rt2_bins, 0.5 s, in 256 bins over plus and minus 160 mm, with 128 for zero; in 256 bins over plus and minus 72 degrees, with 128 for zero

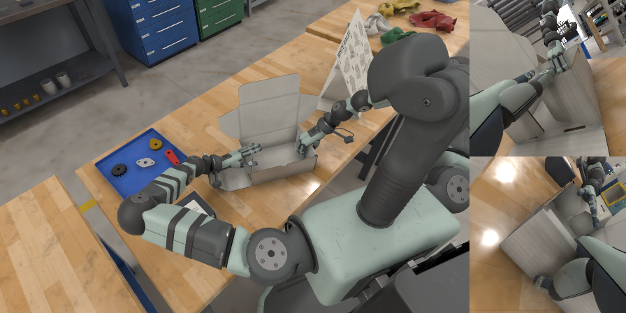R 442 -118 20, 2 5 -100, 13 99 5, 5, tips 12 32 103, 18 48 104, 3 50 104, -11 51 102. L 452 113 31, -18 -54 -82, -36 81 -46, 41, tips 58 -74 73, 28 -123 78, 5 -132 82, -19 -124 79. Base. Camera -116 311 814, 62 -17 -76, -34 -94 -7

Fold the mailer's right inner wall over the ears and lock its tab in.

0 128 128 128 128 128 128 255 128 128 128 128 129 128 128 128 128 128 128 128 128 128 128 128 128 128 104 128 128 128 128 128 128 128 128 128 128 128 127 128 128 128
